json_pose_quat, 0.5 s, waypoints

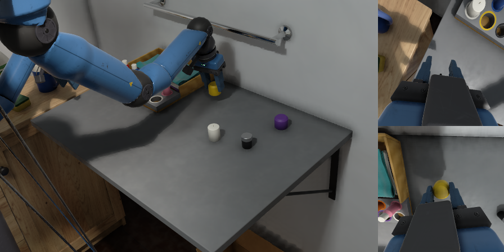R 684 -143 71, 21 3 -98, 12 -99 0, 40. L 410 289 92, 36 8 -93, 22 -98 0, 46. Base. Camera -323 -1035 846, 57 59 -57, 65 -75 -12
{"right": {"position": [0.684, -0.143, 0.071], "rotation": [0.007, -0.992, -0.061, -0.107], "gripper": 0.040}, "left": {"position": [0.410, 0.289, 0.092], "rotation": [0.022, -0.976, -0.109, -0.188], "gripper": 0.046}, "base": [0.000, 0.000, 0.000]}

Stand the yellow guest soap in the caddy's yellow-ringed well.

{"right": {"position": [0.553, 0.007, 0.080], "rotation": [0.022, -0.974, -0.202, -0.101], "gripper": 0.035}}
